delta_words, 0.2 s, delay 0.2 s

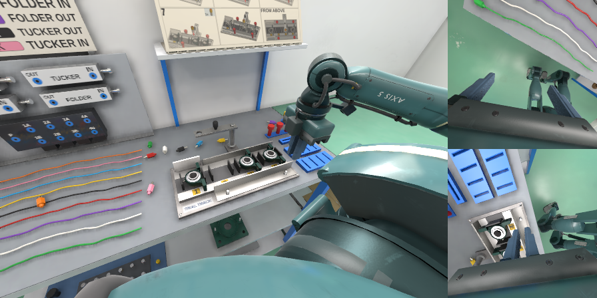R 196 299 325, 0 100 0, 29 0 -96, 12. L -431 223 -40, 0 100 0, 81 0 58, 110. Base. Head -35 41. Camera 411, 0 66 75, 100 0 0

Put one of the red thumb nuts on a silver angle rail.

R right 0 tipaway 0 L right 0 tipaway 0 B489463480 E500500
